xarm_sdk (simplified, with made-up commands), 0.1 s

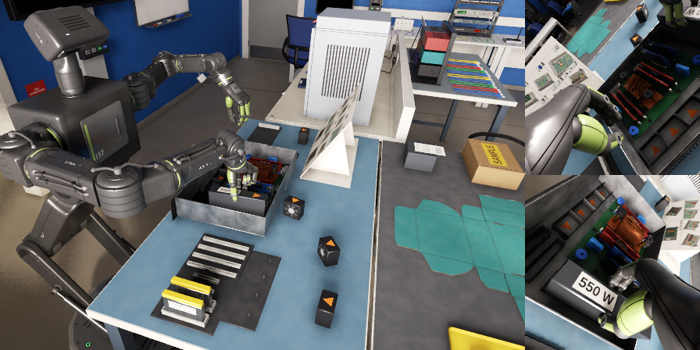R 478 76 106, 6 -16 -99, -1 99 -16, 34, tips 15 22 124, 24 71 125, 6 71 126, -10 43 56, -22 42 51. L 350 398 192, 1 0 -100, -96 26 -1, 13, tips 15 -33 125, 24 -61 125, 7 -61 125, -10 -40 66, -22 -39 60. Base. Camera 789 -716 745, -24 80 -56, 95 30 3
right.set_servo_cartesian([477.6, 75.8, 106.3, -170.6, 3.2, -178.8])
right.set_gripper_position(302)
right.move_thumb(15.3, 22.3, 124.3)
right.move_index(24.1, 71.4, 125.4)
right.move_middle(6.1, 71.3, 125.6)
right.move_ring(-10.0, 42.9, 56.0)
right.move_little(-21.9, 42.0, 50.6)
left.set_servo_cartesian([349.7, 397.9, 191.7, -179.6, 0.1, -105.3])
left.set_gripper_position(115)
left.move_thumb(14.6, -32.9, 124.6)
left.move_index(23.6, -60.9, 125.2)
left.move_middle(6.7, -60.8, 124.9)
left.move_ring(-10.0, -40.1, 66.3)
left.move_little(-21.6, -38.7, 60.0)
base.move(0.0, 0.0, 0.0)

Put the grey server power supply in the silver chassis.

right.set_servo_cartesian([478.9, 76.0, 101.1, -171.0, 3.6, -179.3])
right.set_gripper_position(173)
right.move_thumb(18.1, 53.8, 113.4)
right.move_index(22.0, 54.0, 121.0)
right.move_middle(5.5, 53.9, 119.1)
right.move_ring(-10.2, 43.1, 55.9)
right.move_little(-21.6, 42.1, 50.5)
left.set_servo_cartesian([349.6, 397.8, 191.7, -179.6, 0.1, -105.3])
left.move_thumb(14.5, -33.0, 124.6)
left.move_index(23.7, -61.0, 124.9)
left.move_ring(-10.3, -40.5, 65.4)
left.move_little(-21.4, -38.6, 60.0)
base.move(0.0, 0.1, 0.0)
